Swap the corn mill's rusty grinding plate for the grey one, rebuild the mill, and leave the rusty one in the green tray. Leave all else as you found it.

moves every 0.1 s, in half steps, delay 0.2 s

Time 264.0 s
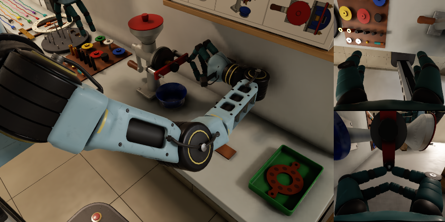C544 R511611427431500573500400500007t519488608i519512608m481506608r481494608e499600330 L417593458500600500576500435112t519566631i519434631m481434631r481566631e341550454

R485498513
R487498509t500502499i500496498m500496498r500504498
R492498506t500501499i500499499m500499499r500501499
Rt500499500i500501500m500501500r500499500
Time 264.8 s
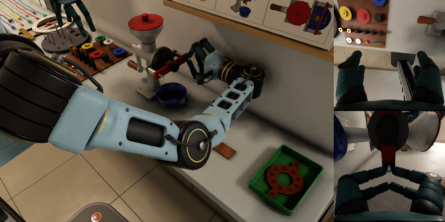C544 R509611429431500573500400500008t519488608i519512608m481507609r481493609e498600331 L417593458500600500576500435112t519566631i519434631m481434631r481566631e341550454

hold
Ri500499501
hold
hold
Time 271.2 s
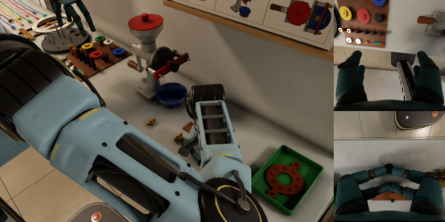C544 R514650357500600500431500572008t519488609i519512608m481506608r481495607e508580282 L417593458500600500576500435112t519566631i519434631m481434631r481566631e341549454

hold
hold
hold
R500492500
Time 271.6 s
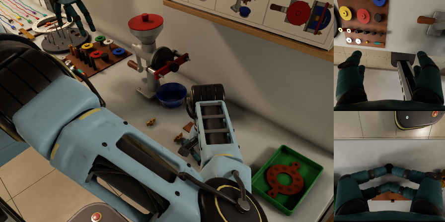C544 R514650357500600500431500572008t519488609i519512608m481506608r481495607e508580282 L417593458500600500576500435112t519566631i519434631m481434631r481566631e341549454

R498484501i500493495m500494496r500506496
R498474504503504508500m500495497r500505497
R496468508504508516500t500504498i500493496
R493464515507514527500
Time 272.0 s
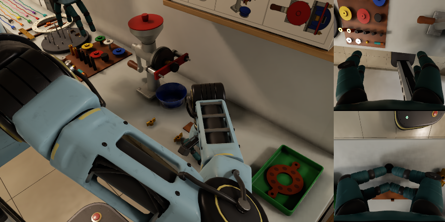C544 R514649357500600500431500572008t519488609i519512608m481506608r481495607e508580282 L417593458500600500576500435112t519566631i519434631m481434631r481566631e341549454

R490464524509518533500t500501500i500498500m500494497r500506497
R489468530511518536500t500502503i500499504m500498501r500501501
R492478523509514526500i500499504
Rt500503502i500498503
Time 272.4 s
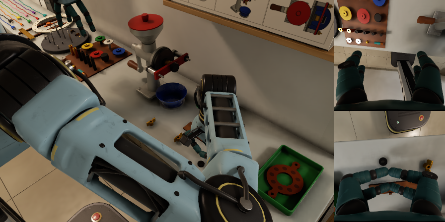C544 R513644359489599503436491576000t519491606i519506605m481506608r481495608e509579282 L417593458500600500576500435112t519566631i519434631m481434631r481566631e341549454

Rt500501499i500499500m500497498r500503498
Rt500502498i500497498m500495497r500505497
Ri500498498
hold
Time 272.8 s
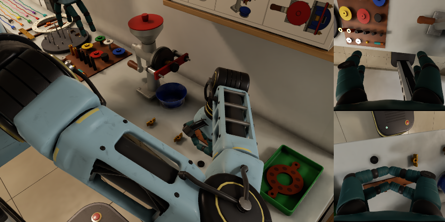C544 R512640363476597508444479580000t519493610i519506609m481507610r481494610e509580283 L417593458500600500576500435112t519566631i519434631m481434631r481566631e341549454

Rr500504498
Rm500496498
Rm500497497r500503497
Rr500503497
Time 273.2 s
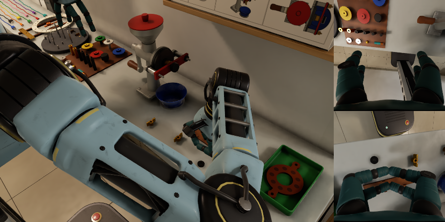C544 R512640362476597508444479580000t519493609i519506609m481506610r481494610e509580283 L417593458500600500576500435112t519566631i519434631m481434631r481566631e341549454

hold
Rt500501499
Rm500497498r500502498
hold
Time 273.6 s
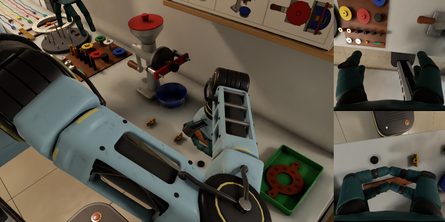C544 R512640362476597508444479580000t519493609i519506608m481506610r481494609e509580283 L417593458500600500576500435112t519566631i519434631m481434631r481566631e341549454

Ri500499499m500498498
hold
hold
Rr500502498
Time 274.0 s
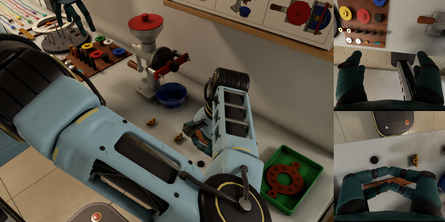C544 R512640362476597508444479580000t519493609i519506608m481506609r481494609e509580283 L417593458500600500576500435112t519566631i519434631m481434631r481566631e341549454

hold
R499500496499498496500t500500499i500499499m500499498r500501498
R502504489496494488500t500497499i500503500m500504499r500496499
R504512478494488477500t500494500i500508501m500509500r500491500
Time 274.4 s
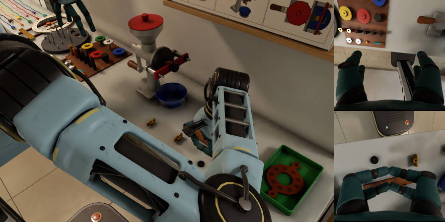C544 R512641362476597508444479580000t519493609i519506608m481506609r481494609e509580283 L417593458500600500576500435112t519566631i519434631m481434631r481566631e341549454

R505518469491484470500t500493501i500509501m500510501r500489501
R505520469491484467500t500495501r500492501
R506520474493486473500m500503500r500496500
R503516483494490482500r500499500
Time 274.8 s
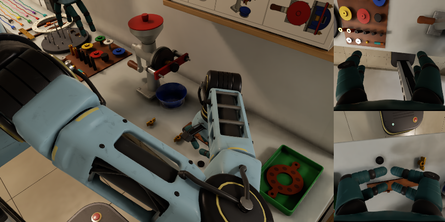C544 R513642359487599504437488577008t519487609i519511609m481513609r481487609e509578282 L417593458500600500576500435112t519566631i519434631m481434631r481566631e341549454

R500512490496494491500r500501500
R499504496
Rm500499500
Rr500501500
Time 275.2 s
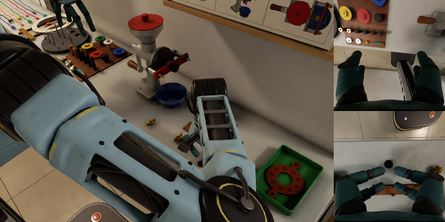C544 R514645356499600500431499573014t519485609i519515609m481516609r481483609e508577281 L417593458500600500576500435112t519566631i519434631m481434631r481566631e341549454

Rr500501500
Rm500499500
R499504498
R499514498502500499500
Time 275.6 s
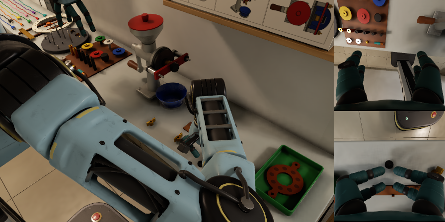C544 R514646356500600500431500572014t519485609i519515609m481515609r481484609e508577281 L417593458500600500576500435112t519566631i519434631m481434631r481566631e341549454

R499524498
R499526498
R499522498
hold
